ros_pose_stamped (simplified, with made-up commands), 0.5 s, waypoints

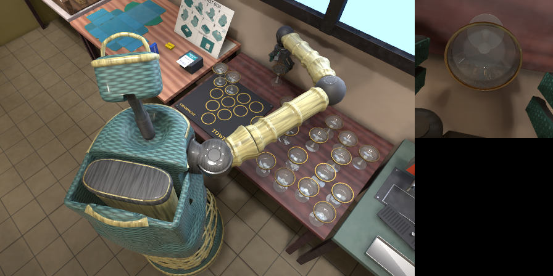R 880 -449 145, 13 -9 -99, 63 77 1, 112. Base. Camera -377 -320 1279, 51 14 -85, 21 -98 -3
pose: {position: {x: 0.8799, y: -0.4489, z: 0.1455}, orientation: {x: 0.335, y: 0.939, z: -0.022, w: 0.076}}
gripper: {position: 0.1115}
base: {forward: 0.0000, left: 0.0000, turn_left: 0.000}

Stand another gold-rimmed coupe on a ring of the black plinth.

pose: {position: {x: 0.8824, y: -0.4554, z: 0.1406}, orientation: {x: 0.329, y: 0.941, z: -0.022, w: 0.078}}
